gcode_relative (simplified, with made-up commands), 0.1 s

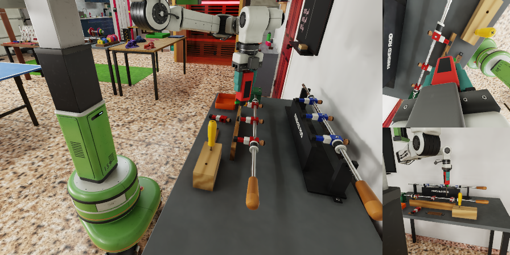R 686 -6 1106, 0 0 -100, -81 -59 -1, 46. Base. Camera 693 -782 1366, -23 83 -50, 96 26 0

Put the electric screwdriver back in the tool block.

G91 G1 X-4.6 Y-22.7 Z1.4 A0.2 B0.0 C-3.6 S36.5
